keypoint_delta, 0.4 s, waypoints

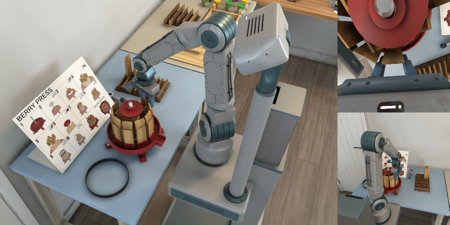R -95 984 971, 0 100 0, -74 0 67, 39. Base. Camera 1146, 0 73 68, 100 0 0

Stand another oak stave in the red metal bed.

R500500500512499489490499509 B500500500
